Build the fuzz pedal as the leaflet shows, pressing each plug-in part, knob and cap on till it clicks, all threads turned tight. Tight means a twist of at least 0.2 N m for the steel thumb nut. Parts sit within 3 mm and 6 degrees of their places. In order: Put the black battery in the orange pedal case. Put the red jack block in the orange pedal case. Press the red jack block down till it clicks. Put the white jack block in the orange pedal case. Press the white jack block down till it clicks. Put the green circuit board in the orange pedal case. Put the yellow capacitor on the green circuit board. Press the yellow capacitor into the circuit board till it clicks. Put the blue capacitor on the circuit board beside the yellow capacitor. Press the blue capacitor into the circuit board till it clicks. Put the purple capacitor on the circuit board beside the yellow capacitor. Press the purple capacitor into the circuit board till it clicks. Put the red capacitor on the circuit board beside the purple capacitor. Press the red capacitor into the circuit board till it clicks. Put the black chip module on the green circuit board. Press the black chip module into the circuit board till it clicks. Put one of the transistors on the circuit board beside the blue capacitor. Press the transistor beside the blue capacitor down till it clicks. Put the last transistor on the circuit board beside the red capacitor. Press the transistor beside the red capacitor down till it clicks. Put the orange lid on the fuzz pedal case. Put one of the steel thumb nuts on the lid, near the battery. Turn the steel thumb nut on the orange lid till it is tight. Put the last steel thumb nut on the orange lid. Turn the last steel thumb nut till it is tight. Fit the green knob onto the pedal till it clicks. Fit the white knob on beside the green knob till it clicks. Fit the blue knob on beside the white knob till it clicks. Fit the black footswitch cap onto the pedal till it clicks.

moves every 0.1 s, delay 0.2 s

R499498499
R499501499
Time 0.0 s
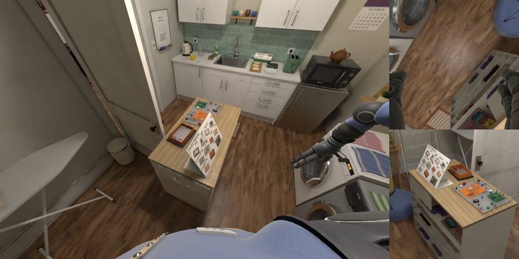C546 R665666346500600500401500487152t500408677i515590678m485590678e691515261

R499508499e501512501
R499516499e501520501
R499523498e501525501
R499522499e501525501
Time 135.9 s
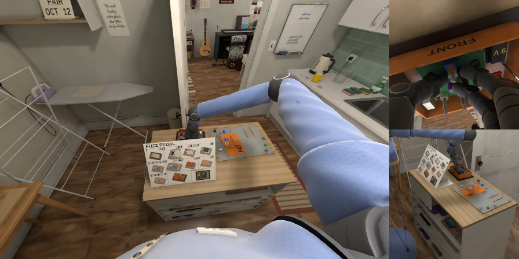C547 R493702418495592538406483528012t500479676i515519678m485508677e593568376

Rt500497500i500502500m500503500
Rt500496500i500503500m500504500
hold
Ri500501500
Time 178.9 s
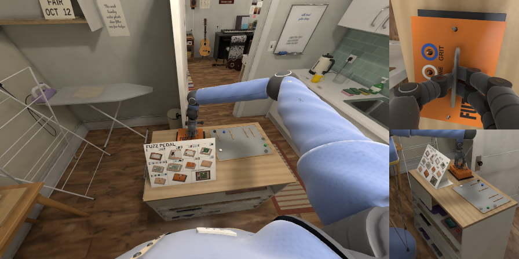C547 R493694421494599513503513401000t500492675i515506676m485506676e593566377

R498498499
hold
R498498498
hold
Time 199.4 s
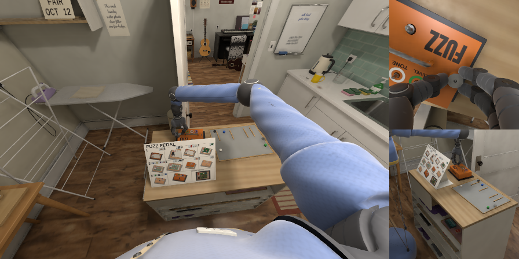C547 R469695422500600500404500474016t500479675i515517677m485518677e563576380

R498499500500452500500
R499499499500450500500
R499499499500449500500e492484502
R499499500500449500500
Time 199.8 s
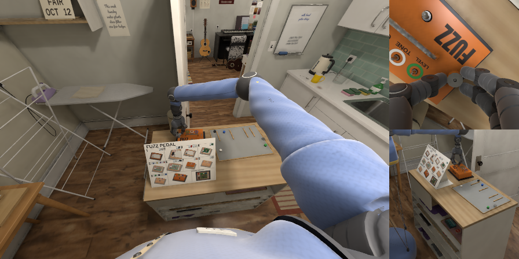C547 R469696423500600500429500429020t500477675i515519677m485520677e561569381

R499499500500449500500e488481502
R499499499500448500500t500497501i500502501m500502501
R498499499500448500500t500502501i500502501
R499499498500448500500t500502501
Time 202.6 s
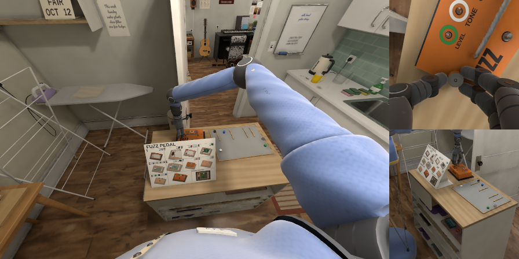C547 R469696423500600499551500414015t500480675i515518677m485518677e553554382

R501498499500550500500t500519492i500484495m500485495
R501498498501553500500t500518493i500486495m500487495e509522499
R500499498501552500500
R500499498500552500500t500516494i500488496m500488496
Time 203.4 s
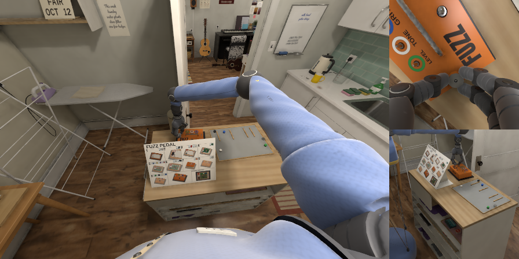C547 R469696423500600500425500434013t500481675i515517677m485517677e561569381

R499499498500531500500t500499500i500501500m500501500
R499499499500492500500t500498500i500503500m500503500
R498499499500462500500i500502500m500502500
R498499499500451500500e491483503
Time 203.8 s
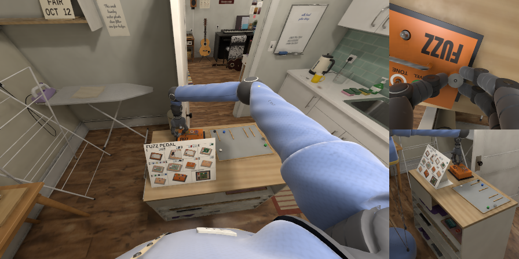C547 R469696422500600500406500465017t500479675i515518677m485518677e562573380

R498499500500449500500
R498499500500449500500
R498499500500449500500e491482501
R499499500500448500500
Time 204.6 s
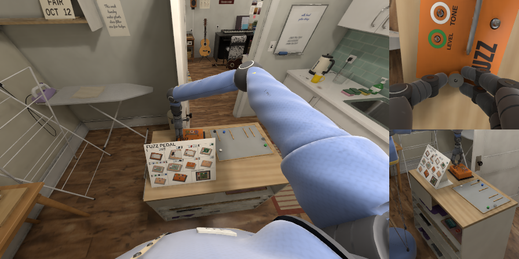C547 R469696423500600500522500403020t500477675i515520677m485520677e557558382

R499499499500485500500t500522490i500483493m500483493
R499499499500497500500t500518493i500486495m500486495
Rt500516493
R500499499500501500500t500514495i500489497m500489497
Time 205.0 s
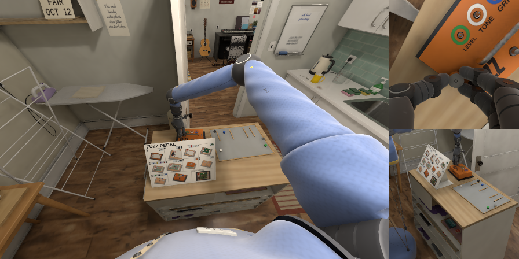C547 R469696423500600500561500421013t500482675i515517677m485517676e553552382

R500499499500516500500
R500499499500537500500t500513495i500489496
R501499499500549500500i500490496m500490496e510523499
R501499498500552500500t500509496i500493497m500493497
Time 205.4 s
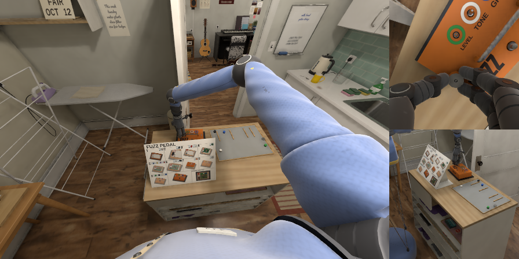C547 R469696423500600499546500411013t500481675i515517677m485517677e554553382

R500499498501552500500t500507497i500495498m500495498
R500499498501552500500i500494498e505522499
R500499498500551500500t500511496i500492497m500493497
R499499498500551500500m500492497
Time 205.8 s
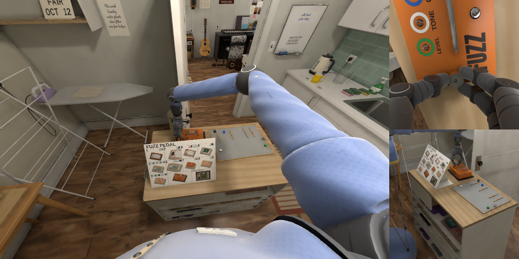C547 R469696423500600500462500408014t500481675i515517677m485517677e560564381

R499499497500549500500t500507497i500495498m500495498
R499499497500549500500t500502500i500499500m500499500e502520497
R499499498500543500500t500499500i500501500m500501500
R499499498500508500500t500498500i500503500m500503500
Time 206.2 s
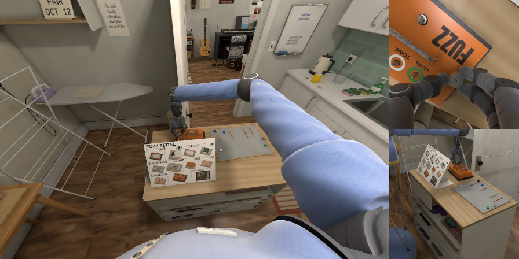C547 R469695422500600500413500451014t500480675i515517677m485517677e562571380

R499500499500471500500t500498500i500503500m500503500e494490502
R498500500500453500500t500498500
R498499500500450500500
R498499500500449500500
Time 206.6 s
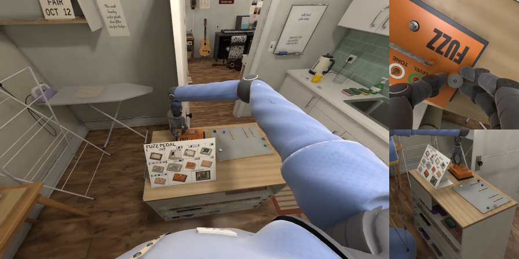C547 R469696423500600500415500448019t500478676i515520677m485520677e562572381

R498499500500448500500
R499499499500448500500e489479502
R499499499500448500500t500499500
R499499499500449500500t500498501i500502501m500501501
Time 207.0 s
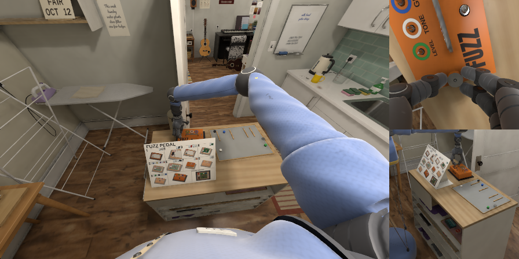C547 R469696423500600500476500403021t500477676i515520677m485521677e559564381

R498499499500449500500t500506498i500495499m500495499
R499499499500464500500t500516494i500488496m500488496
R500500499500504500500t500523490i500482493m500483493
R501499499500538500500t500519492i500484494m500485494e507516499
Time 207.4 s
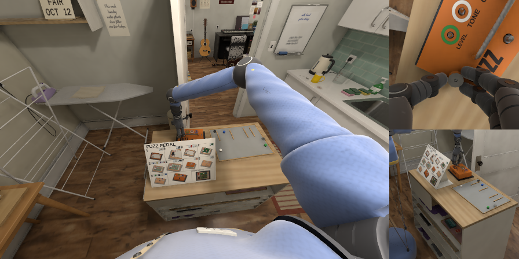C547 R469696423500600499552500414016t500480675i515519677m485518677e554554382

R501498498500551500500m500486495
R501498498501552500500t500519492i500485495
R500499498501552500500
R500499498500552500500i500486495
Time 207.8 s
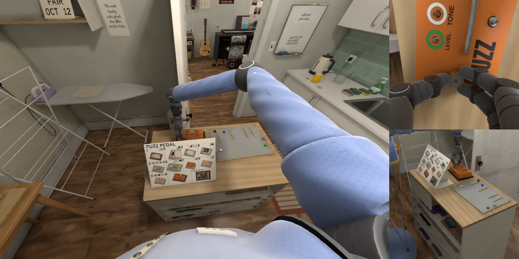C547 R469696423500600499498499400013t500481674i515517676m485516676e557558382

R500499497500552500500t500518493e503521498
R499499497500551500500t500515494i500489496m500490496
R499499497500549500500t500506498i500495499m500496499
R499499497500549500500t500499500i500501500m500501500
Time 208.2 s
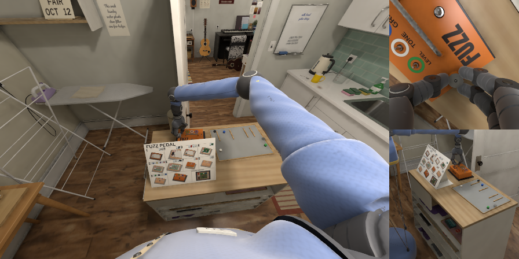C547 R469696423500600500422500437013t500481675i515517677m485516676e562570381

R499499498500523500500t500498500i500502500m500502500
R499500499500483500500i500502500e495495501
R498499499500458500500
R498499499500451500500
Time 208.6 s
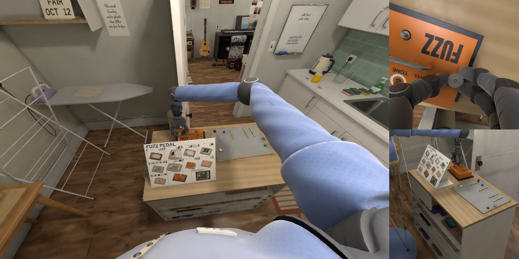C547 R469696423500600500408499462017t500479675i515519677m485518677e562573380

R499499500500449500500e490482503
R499499500500449500500
R498499500500449500500
R499499499500448500500t500501499
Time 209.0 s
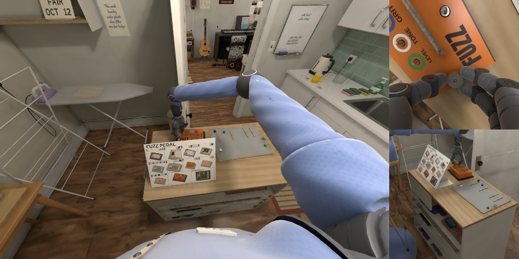C547 R469696423500600499459499409019t500478675i515519677m485519677e559565381

R499499499500448500500t500501500e488480501
R499499499500448500500t500510497i500492497m500493498
R498499498500453500500t500518493i500485495m500486495
R499499499500488500500t500520491i500484494m500484494
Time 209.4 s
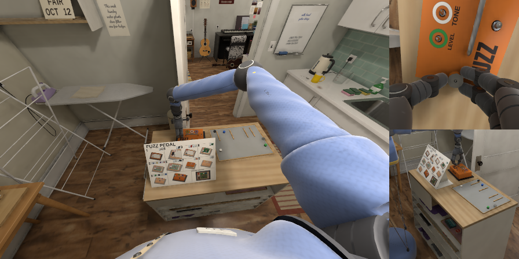C547 R469696423500600499526499403018t500478675i515519677m485519677e556558382

R500498499501528501500t500520491i500484494m500484494
R501498499501548501500t500519492e510520500
R501499499500552500500i500485495m500486495
R500499498500552500500t500517493i500487495m500487495
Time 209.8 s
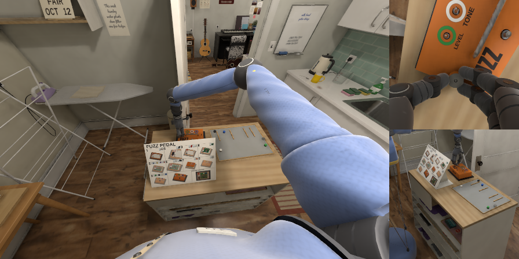C547 R469696423499600500516500401012t500481674i515516676m485516676e557558382

R500498498500552500500
R500499498500552500500t500516494i500488496m500488496
R499499498500550499500t500515494i500489496m500489496e501520497
R499499497500549499500t500508497i500494498m500494498
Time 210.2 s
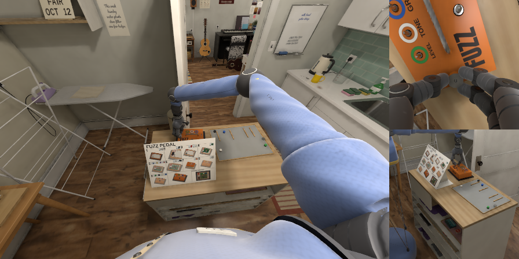C547 R469696423499600500441499419013t500481675i515516677m485516676e561568381

R499499497500549500500t500501500i500499500m500499500
R499499498500538500500t500499500i500501500m500501500
R499499499500500500500t500498500i500502500m500502500e497501500
R499499499500466500500e492488503
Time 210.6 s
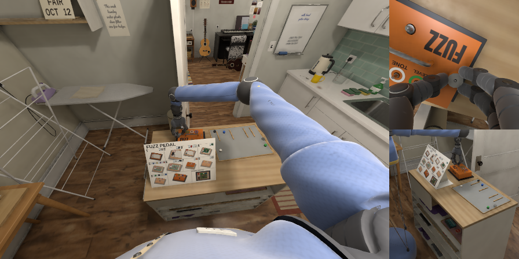C547 R469696422500600499405500469015t500480675i515517677m485517677e563574380

R499499499500452500500
R499499499500450500500t500500499
R498499500500449500500t500501499m500500499e491483502
R498499500500448500500
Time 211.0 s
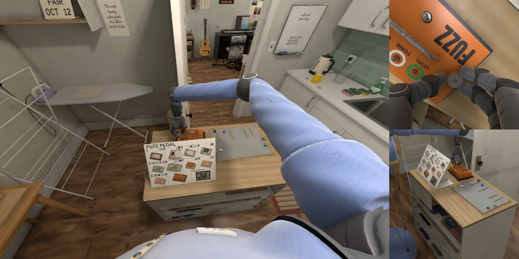C547 R469696423500600499436499423019t500477675i515519677m485519677e561569381

R499499499500448500500
R499499499500449500500t500497502i500502501m500503502e489480501
R498499499500448500500
R498499499500448500500t500507499i500495499m500495499
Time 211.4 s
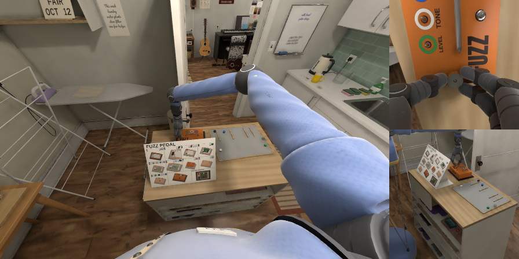C547 R469696423500600499508499400019t500477675i515519677m485519677e557559382

R499499499500460501500t500517493i500486495m500487495
R500499499500480501500t500523490i500481493m500482493
Rt500518492i500485494m500486494
Rt500516494i500486496m500487496
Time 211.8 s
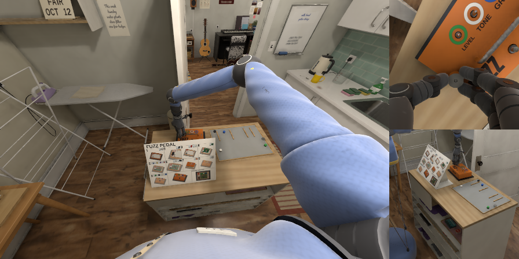C547 R469696423500600499561500421013t500481674i515516676m485517676e554553382

R499498499t500511496i500491497m500491497
R499498499500512500500
R499499499500533499500t500509497i500493498m500494498e503514500
R500499499500548499500m500493498
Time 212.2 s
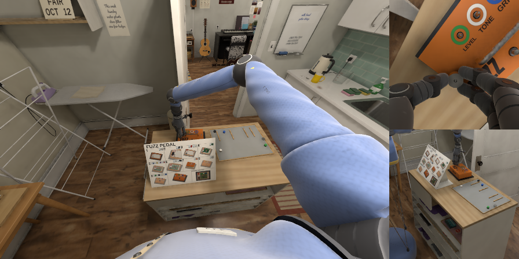C547 R469696423499600499555500417013t500481675i515516677m485516677e555554382

R500498499500552500500t500511496i500491497m500491497
R500499499501552500500t500513494i500490496
R500499498501552500500t500514495i500488496m500489496e505521498
R500499498500552500500t500513495i500489496
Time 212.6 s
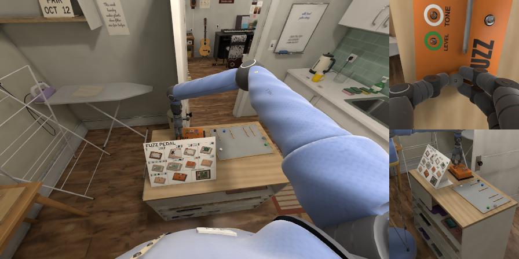C547 R469693423500600500484500401013t500481675i515516677m485517677e559560382

R499499498500550500500
R499499498500549500500t500509497i500492498m500493498
R499499498500549500500t500503499i500498499m500498499
R499499498500547500500t500499500i500501500m500501500e499516498
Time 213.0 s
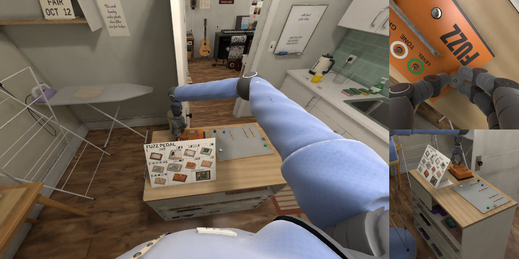C547 R469696423500600500420500440013t500481675i515516677m485516677e562571381

R499499498500516499500t500498500i500502500m500502500
R498499499500477500500t500497500i500503500m500503500
R498499499500455500500
R499499499500450500500
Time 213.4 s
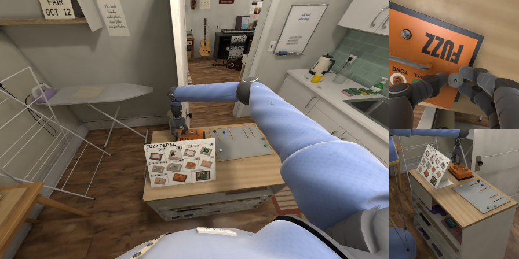C547 R469696423500600499409500459018t500478676i515518677m485519677e562573380

R499499500500449500500e493482502
R499499499500449500500
R498499499500449500500
R498499500500448500500e489482501
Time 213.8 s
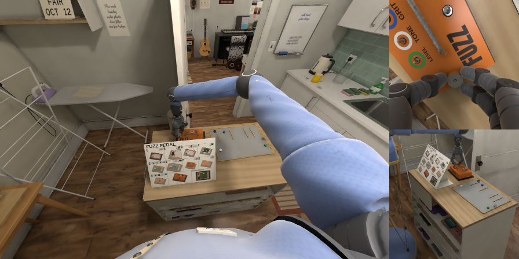C547 R469695423500600499463500407020t500477675i515520677m485520677e559565381

R499499499500448500500t500497501i500498501m500497501
R499499499500448500500t500504499i500496499m500497499
R499499499500458500500t500514495i500489496m500490496e489484500
R500499499500496500500t500523490i500483493m500485493
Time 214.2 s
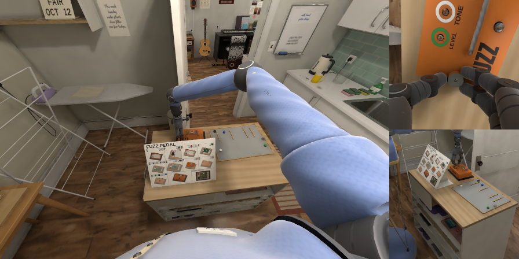C547 R469696423500600500539499408020t500476676i515519678m485518677e555556382

R500499499500534500500m500485494
R501498499500550501500t500520492i500483494m500486495
R501498499501552500500t500519492
R501499498501552500500i500484494e504521499
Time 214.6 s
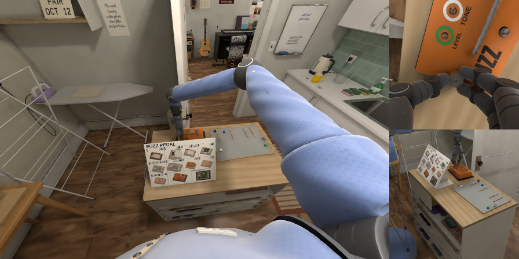C547 R469695423500600499512499401013t500481674i515517677m485516676e558559382

R500499498500553500500t500518492i500485494m500487495
R500499498500552500500t500517493i500486495
R500499498500550500500t500516494i500487495m500489496
R499499497500549500500t500508497i500494498m500495498
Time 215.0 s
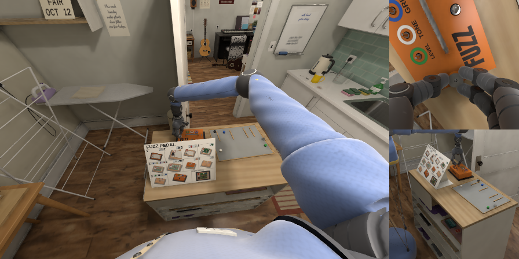C547 R469696423500600499438499422012t500481675i515516677m485516676e561569381

R499499497500550499500t500500499i500499500m500499500e500518497
R499499498500531499500t500499500i500502500m500502500e495500500
R498499498500491500500t500498500i500502500e492482503
R499499499500461500500
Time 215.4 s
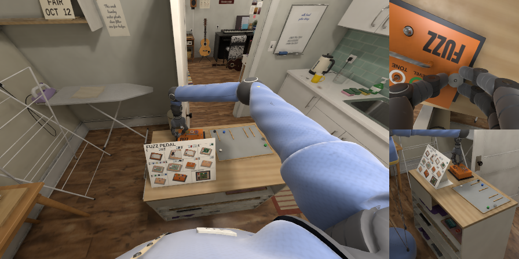C547 R469696422500600499403500474015t500479675i515517677m485517676e562573380

R499499500500450500500
R499499500500449500500e490482502
R499499499500452500500t500501499
R499499499500456500500
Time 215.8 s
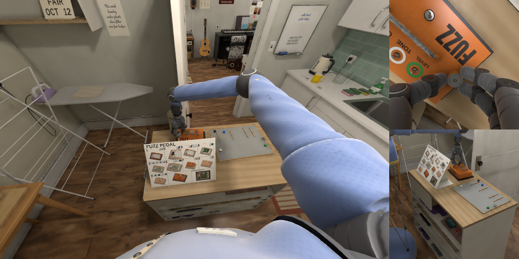C547 R469696423500600499440500420018t500477675i515519677m485518676e559564382

R499499499500456500500t500502499
R498499500500452500500
R498499499500449500500t500503500i500496499m500498500
R499498499500448501500t500511497i500490497m500491498
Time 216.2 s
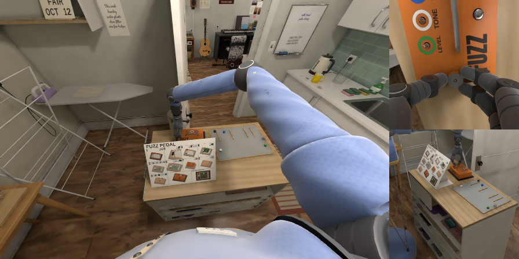C547 R469696423500600499495499400018t500478674i515519677m485518676e556558382

R499499499500464501500t500519492i500483493m500485494
R499498499501504500500t500519492i500485494
R500498499501538500500t500519492i500483494m500484494
R501498499500551500500m500485495
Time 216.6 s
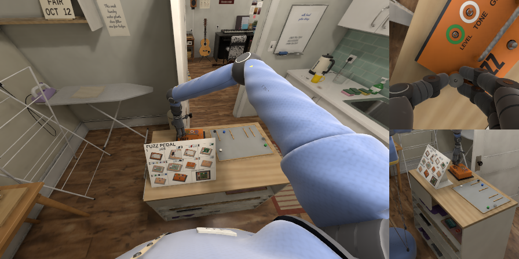C547 R469696423500600500545500410013t500481674i515517676m485516676e554552382

R501498499500553500500
R500499498500552500500i500485494e506523499
R500499498500552500500t500517493i500486495m500487495
R500499498500551499500t500516493i500487495m500488495
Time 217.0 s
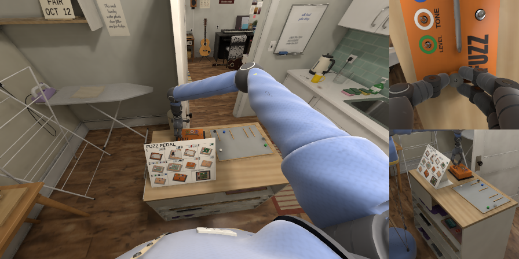C547 R469696423500600499479499402012t500481674i515516677m485516676e558560382

R500499498500550499500t500513495i500489496m500490496
R499499497501549500500t500506498i500495499m500496499e502519498
R499499497501549500500t500499500i500501500m500501500
R499499498500524500500t500498500i500502500m500502500
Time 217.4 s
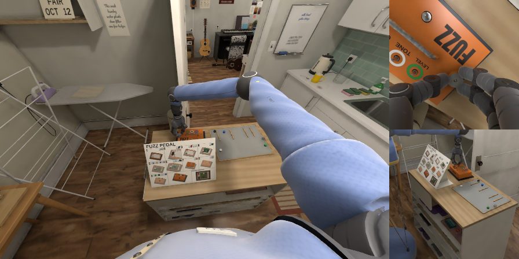C547 R469696423500600500412500452013t500480675i515516677m485516677e562570381

R499499499500484500500i500502500m500502500
R499499499500458500500i500502500
R499499499500451499500e491482502
R499499499500450500500
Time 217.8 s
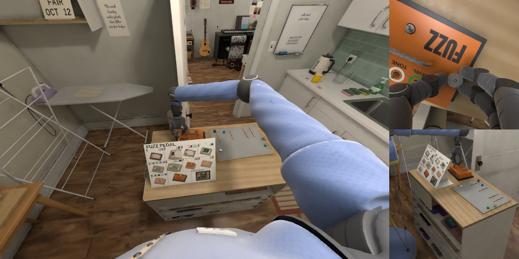C547 R469696423500600500416499446018t500478675i515519677m485518677e562570381

R498499500500449500500
R499499500500448500500t500501499e488482502
R498499500500448500500
R498499499500448500500t500496501i500499501m500499501
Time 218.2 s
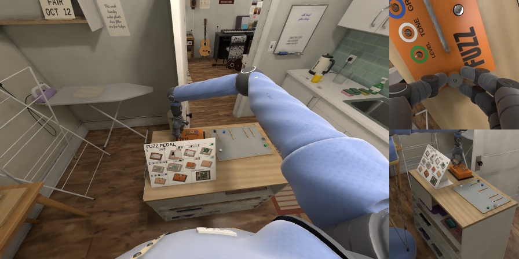C547 R469696423500600499477499403019t500478675i515519677m485519677e558561382

R498499498500448500500t500504499i500496499m500496499e486480500
R500499499500451500500t500514495i500489496m500490496
R500499500500468500500t500522491i500482493m500484493
Ri500485494
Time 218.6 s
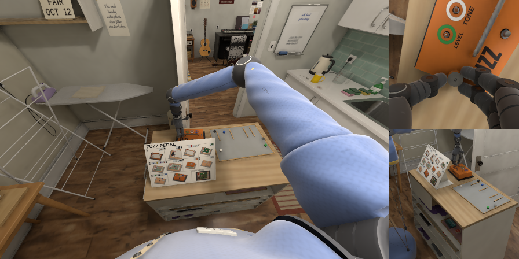C547 R469696423500600499551499414015t500480674i515518677m485516676e553552382

R500498499501498501500t500519492i500485494m500485494
hold
hold
R500498499500522500500
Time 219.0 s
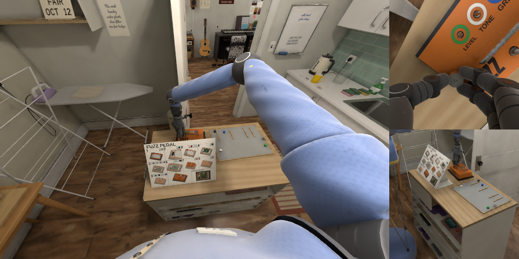C547 R469696423500600500561500421012t500481674i515517676m485515676e553551382

R500498499500544500500
R500498499500553500500e507522500
R501498499500553500500
R500498498500552499500
